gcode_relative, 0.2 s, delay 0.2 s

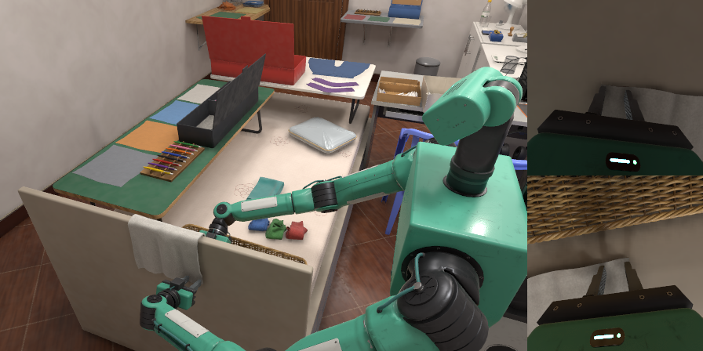R 717 -20 170, 0 91 -43, -100 0 0, 35. L 717 47 174, 0 -91 -43, 100 0 0, 35. Base. Camera 214 708 1150, 30 -77 -57, -93 -36 0

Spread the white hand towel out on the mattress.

T1 G91 G1 X0.1 Y0.0 Z0.9 A-0.1 B0.1 C0.1 S29.2
T2 G91 G1 X-0.5 Y-0.3 Z-0.9 A-0.3 B-0.1 C-0.3 S28.9
